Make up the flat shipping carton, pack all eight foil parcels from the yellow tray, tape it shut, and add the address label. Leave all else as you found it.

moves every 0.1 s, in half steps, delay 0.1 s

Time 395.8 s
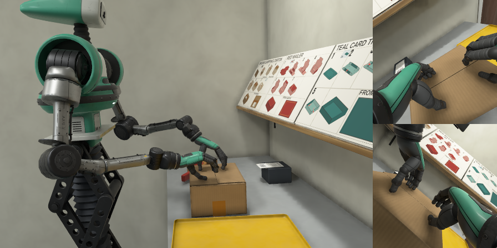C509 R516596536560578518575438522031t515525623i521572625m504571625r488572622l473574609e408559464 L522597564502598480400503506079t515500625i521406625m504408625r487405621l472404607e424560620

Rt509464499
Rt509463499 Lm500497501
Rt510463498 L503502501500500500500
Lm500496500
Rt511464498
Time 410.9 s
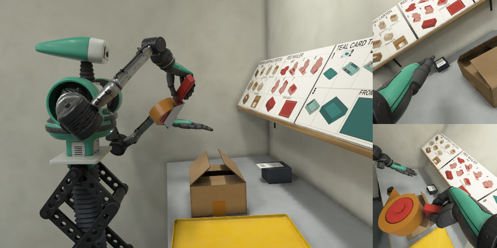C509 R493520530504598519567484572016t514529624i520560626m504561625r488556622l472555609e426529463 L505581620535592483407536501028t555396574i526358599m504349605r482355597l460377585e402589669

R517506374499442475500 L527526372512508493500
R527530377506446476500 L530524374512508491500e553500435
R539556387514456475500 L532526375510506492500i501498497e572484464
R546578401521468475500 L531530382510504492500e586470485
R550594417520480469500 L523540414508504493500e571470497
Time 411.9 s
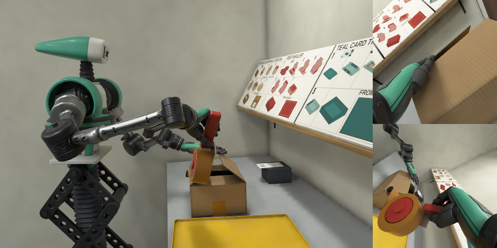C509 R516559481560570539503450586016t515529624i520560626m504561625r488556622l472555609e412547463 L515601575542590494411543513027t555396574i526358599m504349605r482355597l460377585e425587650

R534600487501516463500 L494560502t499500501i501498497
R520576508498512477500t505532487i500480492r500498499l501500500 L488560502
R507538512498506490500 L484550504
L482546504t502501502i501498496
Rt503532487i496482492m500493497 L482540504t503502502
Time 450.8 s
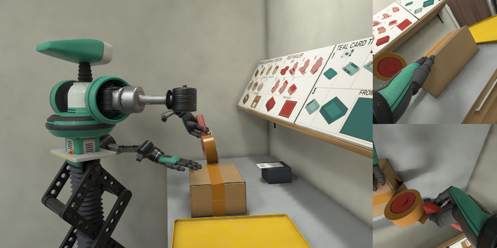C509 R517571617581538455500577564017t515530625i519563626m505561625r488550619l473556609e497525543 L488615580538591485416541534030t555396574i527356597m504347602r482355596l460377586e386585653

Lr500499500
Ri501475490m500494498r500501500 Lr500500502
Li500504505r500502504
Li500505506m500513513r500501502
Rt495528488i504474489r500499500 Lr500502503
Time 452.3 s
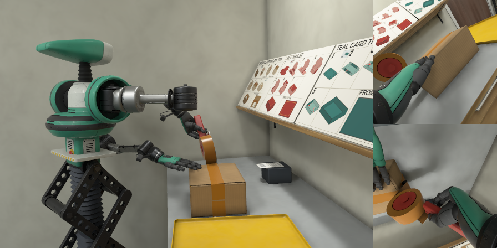C509 R515572618580534450499584555017t515530625i521564627m504560625r488552621l473556609e498524550 L488615580538591485416541534030t555396574i527356597m504347602r482355597l460377586e386585653

Ri500474490r500501500
R501498504 Li500505506r500503503
R501488525t493529488i499475491 Lr500504504
R500478547494498500500 Lm500513513r500503503
R501474555484492504500i498475490r500499500 Lr500501500
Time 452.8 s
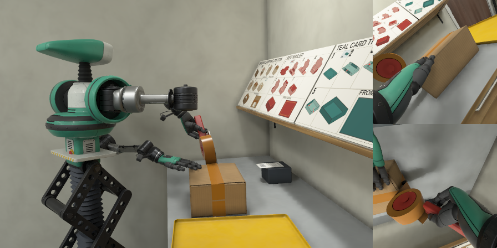C509 R515571620579533449500584554017t515530625i522564627m504561625r488552621l473556609e498524553 L488615580539591485416541534029t555396574i526357597m504347602r482355598l460377586e386585653

R503478552473484508500t497528489r500497498 L498518507
R507484536466476511500 L498504505i500504505e519486512
R510490520460472513500t500528489i495480492m500493498r500499499 L496488506m501512512r501501501e531476525
R509492514458472514500t503528489m500491497e496480536 L489472504i500505505r500500501e529474532
R505494513456474514500e493466539 L480462503i499505505m500512510r500499500e523476532
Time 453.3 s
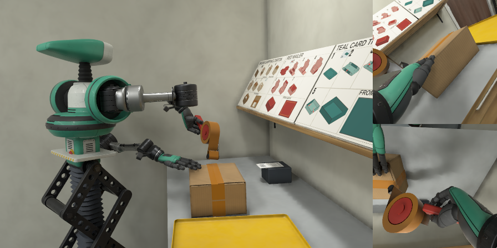C509 R517566632586528457483595527017t510530624i523561626m504563626r488551619l473556609e498521569 L487612580536592486415539534026t555396574i527360601m505351607r483356598l460377586e390582657

R504494511455476517500i498478491e491458538 L475462503i500499498e511484524
R505494507456476519500e488456537 L478468500i500496495m500498498e503494514
R505496502456478521500e487454533 L487482499i500495494m500490492
R507500497456480521500t504527489i499476490e485460535 Li500496496m500490491
R509500495457482522500e482466532 Lm500493492
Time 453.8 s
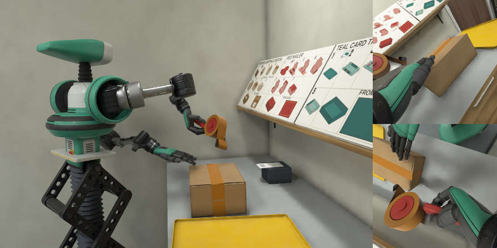C509 R519566634590528466465592483017t511531624i522562626m504563626r487551620l473556609e495509579 L482605580534593487414537534025t555396574i526358598m505353610r482355598l460377586e391580661

R505502492459482526500t505528489i497478491e486480526 Lm500495494
R505504490461482527500t504529489i493481492e491496522
R506508487459484528500e494506517
R510506486460484530500t505529489i494480492e489494521
R510510486463482531500e489494521
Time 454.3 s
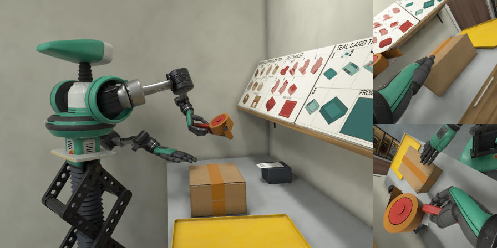C509 R522568631586540469449566445017t510530624i525560626m504562626r488551620l473556609e492507586 L483605580534593487413537534029t555396574i527357597m505347602r482355598l460377586e391579661

R512512487464482530500t507529489i496479491e492502518
R514516486465482532500t509529489r500499500e496514517
R523514487467480532500e495512515
R527526486468476533500
R532530482471472530500i497478491m501491496r500501501
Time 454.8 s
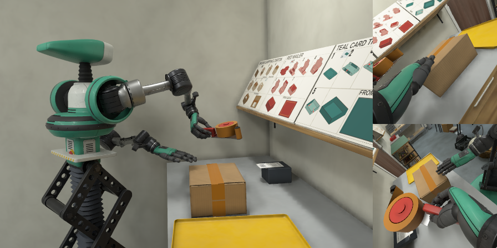C509 R525573628577555469446531422017t511530624i523561626m504563626r488550620l473556609e491509589 L483605580534593487413536534029t555396574i527357597m505347602r482355598l460377586e391580661

R536544476474468529500
R541552467479464525500
R541556461484464519500t510530489r500502501
R536550465490468512500
R526538473492474507500
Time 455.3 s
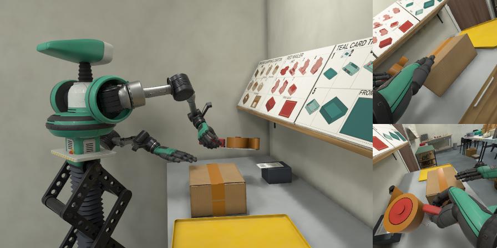C509 R536586620569569477469500405017t511529624i524560626m504562626r488552621l473556609e493514586 L483605580534593487413536534029t555396574i527357597m505347602r482355598l460377586e391580661

R511518485497486503500
Rt511531488
R498496501
hold
hold
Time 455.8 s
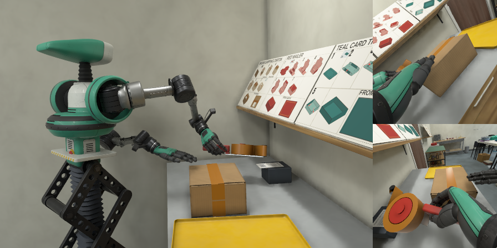C509 R539592617568572484480496402017t512529624i524560626m504562626r488553621l473556609e495515583 L483605580534593487413537534029t555396574i527357597m505347602r482355598l460377586e391580661

R498496501500500496500
Rt512531488 B500501505
B500504517
B501508534
B501512549
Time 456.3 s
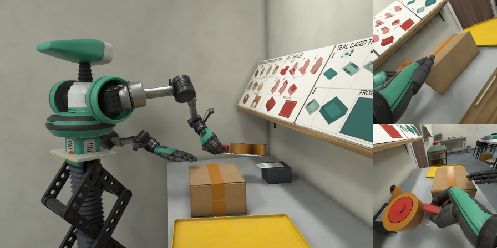C509 R538592623569571486484497401017t513529624i524560626m504562626r488553621l473556609e495515586 L483605584534593488412536531029t555396574i527357597m505347602r482355598l460377586e389580661

B501515559
B501516563
B501515560
B501512551
Rt513531487i496478490 B501508537
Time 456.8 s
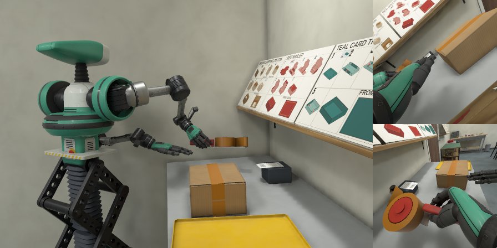C509 R521591665570571502507496400017t513529624i524560626m504562626r488553621l473556609e488515620 L476605615536593496407537510029t555396574i527357597m505347602r482355598l460377586e367580667

B501504519
hold
Rt511531488i501479492m500493497
hold
hold
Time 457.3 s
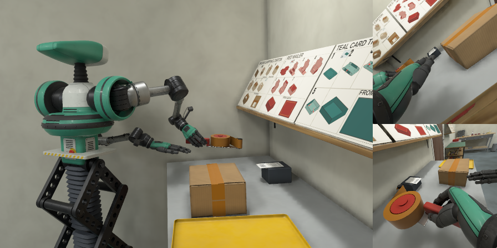C509 R519592670570571505511497401016t517531624i519563626m504561625r488553621l473556609e486515624 L476605618536593498407536507029t555396574i527357597m505347602r482355598l460377586e364580668

Rt507529488i501476490m500494497
hold
hold
R502522499499500496500
R503548501498500494500i496476490
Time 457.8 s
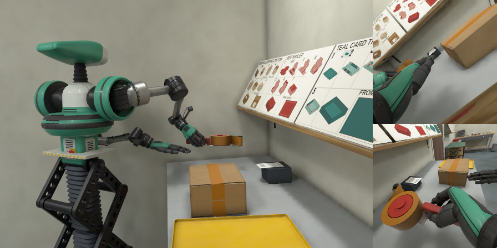C509 R519592670570571505511496401016t517530624i524561626m504561625r488553621l473556609e486515624 L476605618536593498407536507029t555396574i527357597m505347602r482355598l460377586e364580668

R503564503497498493500
R504570505499498492500
R504572500497498493500i488478489
R504568500498498494500
R503558501500498494500
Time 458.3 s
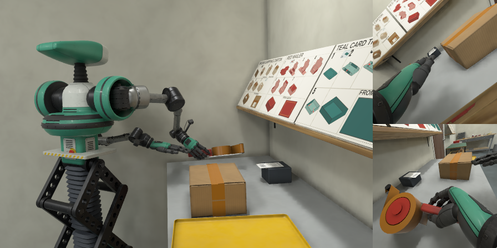C509 R520611671573568503511492401016t516528625i525559626m504560625r488553621l473556609e482529630 L476605619536593498407536507029t555396574i527357597m505347602r482355598l460377586e364580668

R500546500i497478491m501493497e484544504
R498534501i500479492
R497526499
R500524500t506530488i503479491m501495498
R500522500t504531488i497477490
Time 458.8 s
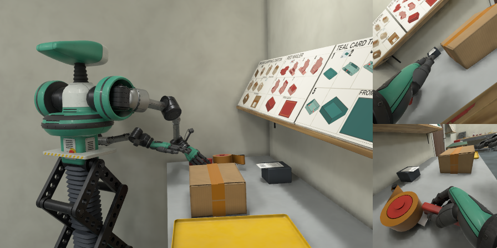C509 R521623671574567504512492401016t518529625i524560626m505560625r488553621l473556609e476541632 L476605618536593498407536507029t555396574i527357597m505347602r482355598l460377586e364580668

R497512499
hold
Ri492477489
hold
hold
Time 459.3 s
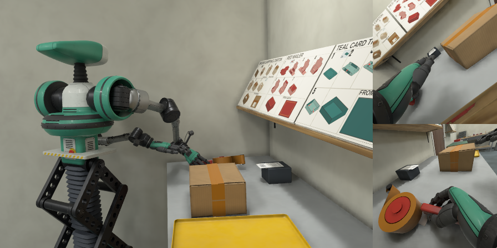C509 R521625671574567504512493401017t516528625i520560626m505560625r488553621l473556609e475543633 L476605618536593498407537507029t555396574i527357597m505347602r482355598l460377586e364580668

Ri500480491l498499500
R498496501
R496496501
hold
Ri497479491
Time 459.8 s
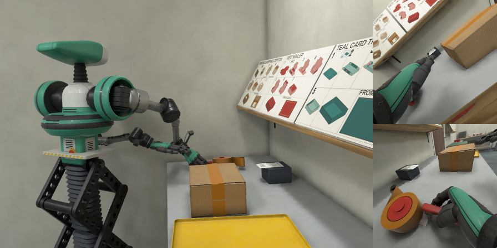C509 R521625671574567504512492401017t516528625i522559626m505560625r488553621l472555609e475542633 L476605618536593498407536507029t555396574i527357597m505347602r482355598l460377586e364580668

hold
hold
R500498500500500500500t504516495i504489496m500498499l499500500
R500496500t501499500i503498500m501500500l499500500
R500494500i503500500m501501500r500501500l500501500
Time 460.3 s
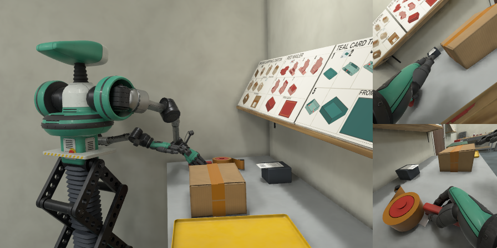C509 R521625671574568503512492401018t515528625i518561626m505561625r488553621l471555609e476542633 L476605618536593498407537507029t555396574i527357597m505347602r482355598l460377586e364580668

Rt501498500i501501500m500501500r500502500l500502500
Rt501499500i501502500m500502500r500503500l500503500
Rt500498500i501502500m500503500r500503500l500504500
R498498501t500494499i501509499m500509500r500513500l500509500
R498496501t500491499i501513499m499514500r500520500l500516501
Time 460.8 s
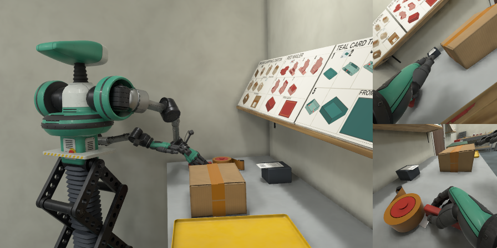C509 R521624671574567504512492401024t515525625i519564626m505564625r487557622l472559609e476542633 L475605618536593498407537507029t555396574i527357597m505347602r482355598l460377586e364580668

R500490500t500491500i501513500m499513501r500519500l500518500
R500484500i501508500m499508500l501513500
R499470498r500505500l501508500
R499456498
R500444500
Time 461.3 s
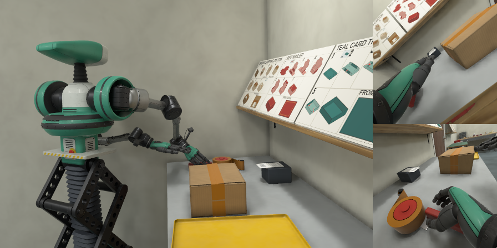C509 R521618671574567504512492401049t515515625i521578625m504578625r487579622l473581610e479537631 L475605618536593498407537507029t555396574i527357597m505347602r482355598l460377586e364580668

R498440501t500501500
R500444500
R500454500
R500472500
hold
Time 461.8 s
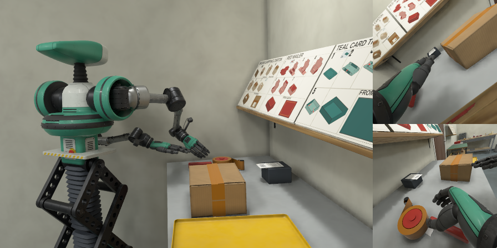C509 R520605671574567504512492401048t515515625i521578625m504579625r487579622l473581610e483528628 L475605618536593498407537507029t555396574i527357597m505347602r482355598l460377586e364580668

hold
hold
R490466502504508500500 L481496513499502492500
R478436504512516504500 L464490529498502484500
R459448509523530511500 L455488534497502480500
R442478511533542515500 L453490535496502478500
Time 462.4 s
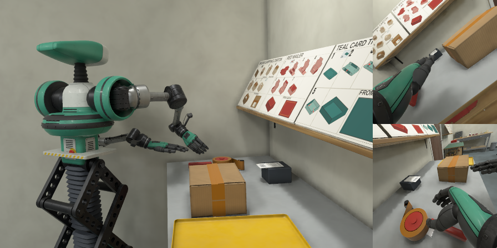C509 R517597672573569502503499400048t515515625i521578625m504579625r487579622l473581610e485523626 L471604622544590496410544507029t555396574i527357597m505347602r482355598l460377586e354582672

R436494511539548518500 L451492540496502478500
R434500512539548519500 L448490545495500476500
R434502512538548522500 L447490547495498476500
R435502509539548524500e519498471 L447492547495496476500
R435502509539550524500e521500471 L450494549496494478500
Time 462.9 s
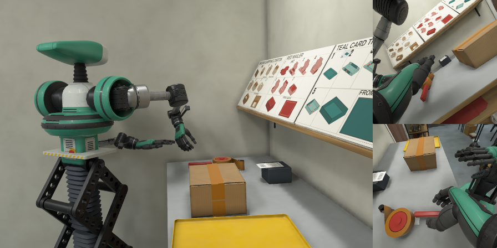C509 R499596675559580499458529414048t515515625i521578625m504579625r487579622l473581610e489524621 L458600634562578493422563505029t555396574i527357597m505347602r482355598l460377586e329585674

R436500511537550525500e523502464 L451496551497490480500
R437502513536548527500 L453498552497488482500
R438502512538548526500 L454500554497486482500
R438504512538548526500 L456500553498484484500
R437502513538548526500 L455502551499482485500
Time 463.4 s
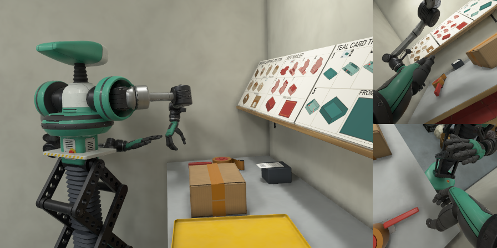C509 R483597678543590505422539450048t515515625i521578625m504579625r487579622l473581610e494525613 L447599648575566497434575497029t555396574i526357597m505347602r482355598l460377586e311587664

R437502515540548526500 L454502549501480485500
R435504516541546525500e518508440 L452504550501480487500
R436506518543544523500e514510441 L450506549500478487500
R437506519544544522500e512516440 L447506546500478489500
R437506519546544526500e509518443 L445506542503476490500
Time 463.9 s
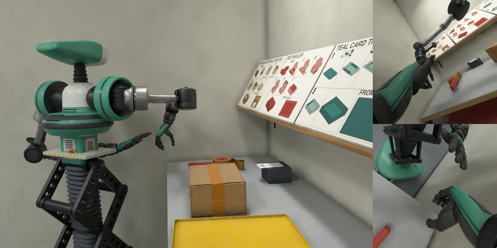C509 R463598684528593526404527507048t515515625i521578625m504579625r487579622l473581610e499529594 L432599663583555512447584485029t555396574i526357597m505347602r482355598l460377586e298587633

R441506518545542528500e504520449 L445506542503476490500
R450506514542542531500 L444506540504476492500
R457504512538542533500 L443508536504476492500
R465504509532538535500 L444508534504476494500
R472504506528536534500 L447506530503476497500e520478428
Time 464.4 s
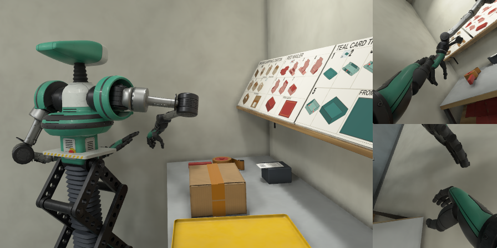C509 R450599690521586548412495547048t515515625i521578625m504579625r487579622l473581610e499534585 L418600673583548529457588479029t555396574i526357597m505347602r482355598l460377586e298582613

R480504503524536536500 L449504530503476497500e516478441
R482504503522538537500e470582454 L447504530504476499500e507480457
R484504502520542537500e462584455 L447502530503476501500e503480467
R486502503518542536500 L447502529503476501500e501480470
R490502502516544537500 L445502529503474501500e502480471
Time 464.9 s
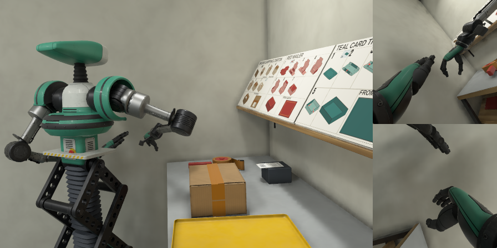C509 R444599691512580559442457569048t515515625i521578625m504579625r487579622l473581610e493553574 L404601682576545547464589473029t555396574i526357597m505347602r482355598l460377586e300577600

R492504501516548537500 L443502530501472504500e504480471
R492504501515552535500 L447500529502472506500e507480472
R492502501513556534500 L453500524504476505500e509484478
R492502501510554533500 L459500522503480503500e517488477
R494504500510546526500 L465502520503482503500
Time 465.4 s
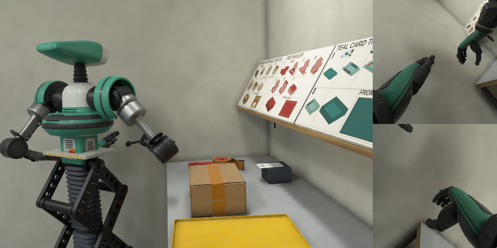C509 R442599692514576564501435576048t515515625i521578625m504579625r487579622l473581610e463583563 L387601691560545566469589467029t555396574i526357597m505347602r482355598l460377586e301571592

R496502500506534517500 L470500518503486503500
R497500499503518507500 L485500510501492502500
R498500501501506502500
hold
hold
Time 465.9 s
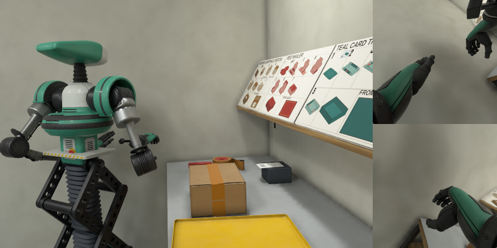C509 R441600692519575563523434571048t515515625i521578625m504579625r487579622l473581610e451588562 L382601694554546571470589466029t555396574i526357597m505347602r482355598l460377586e303570589

Lt501500500i500501500
Lt514512507i499506507m499503503r500501501
Lt523538525i497516516m499513512r501507507l501502502
Lt509568540i496525520m499529519r503517514l504507508
Lt471587543i496525517m500535516r504525517l508513513
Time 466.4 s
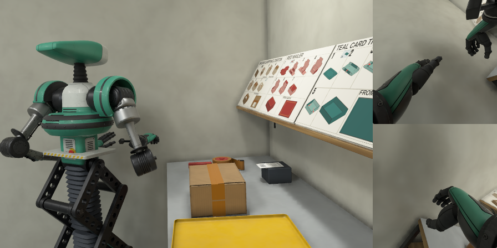C509 R441600692519575563523434571048t515515625i521578625m504579625r487579622l473581610e451588562 L382601694554546571470589466049t577431598i524372612m504362615r484363605l462380589e304570589

Lt441580526m500528510r503523514l509514513
R500500500 Lt453546509i499513506m500517504r502516508l506508507
Lt470524498m500509502r501513505l504506504
Lt491510497
Lt495506498
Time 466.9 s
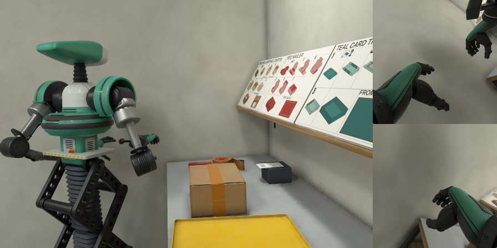C509 R441600692519575563523434571048t515515625i521578625m504579625r487579622l473581610e451588562 L382601694554546571470589466096t518509624i521393624m504393625r487391621l471394601e304570589

Lt498502499l501501501
hold
hold
hold
hold
Rt516507500i501511500m500504501r500501500
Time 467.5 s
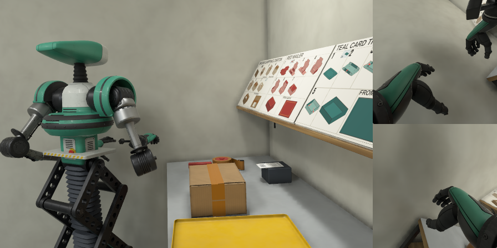C509 R441600692519575563523434571048t515515625i521578625m504579625r487579622l473581610e451588562 L382601694554546571470589466096t515512623i521394624m504393625r487393621l472396602e304570589

Rt541527493i502533495m500523503r499511501l499503499
Rt552549478i504547485m500547497r498534497l495516495
Rt536564462i504546477m500561481r496551486l491527489
Rt499565455r497544482l490532482
Rt484542470r497532479l493525481
